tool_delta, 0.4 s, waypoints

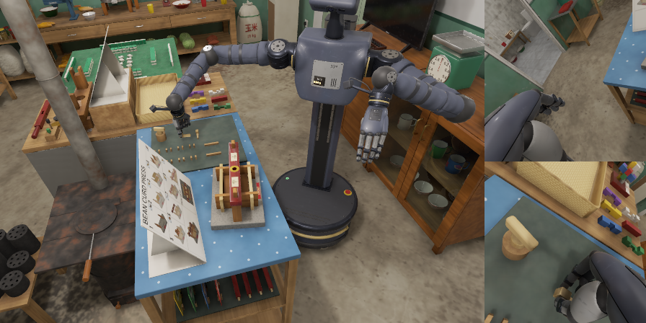R -350 902 1263, 2 98 -21, -8 21 98, 1, tips 15 35 124, 16 59 125, 7 44 67, -10 40 59, -21 40 54. L 358 660 806, 0 100 0, 38 0 93, 96, tips 15 12 123, 21 -106 124, 4 -106 125, -13 -107 122, -28 -104 102. Base. Camera 957, -3 65 75, 100 5 0

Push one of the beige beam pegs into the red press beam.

R477451480500494470499t501512496i502488495m500501495r499502497l500501498 L500500500
